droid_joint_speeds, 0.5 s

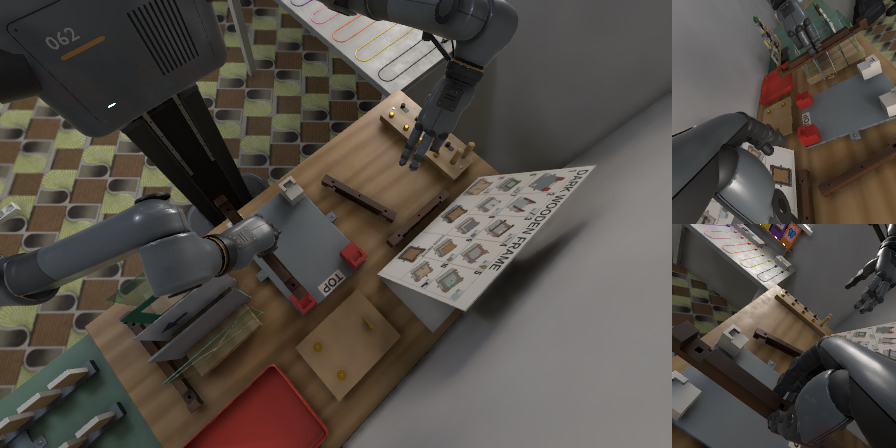R joints 19 45 -37 133 68 -77 -26, 384 -40 184, -1 0 -100, -2 100 0, 12, tips 16 33 124, 25 61 125, 6 61 125, -14 43 56. L joints -1 52 15 119 89 -93 -47, 450 345 245, 1 0 -100, -35 94 -1, 96, tips 17 13 122, 29 -106 123, 6 -107 125, -13 -40 67. Torso joints 758. Base. Camera 604 -61 805, -23 26 -94, 67 74 4

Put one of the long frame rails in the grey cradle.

[-0.14, -0.10, -0.21, -0.30, -0.21, 0.25, -0.26, 0.99, 0.000, 0.000, 0.000, 0.000, 0.000, 0.000, 0.000, 0.000, 0.000, 0.000, 0.000, 0.000, 0.00, 0.00, 0.00, 0.00, 0.00, 0.00, 0.00, 0.00, 0.000, 0.000, 0.000, 0.000, 0.000, 0.000, 0.000, 0.000, 0.000, 0.000, 0.000, 0.000, -0.002, 0.000, 0.000, 0.000]
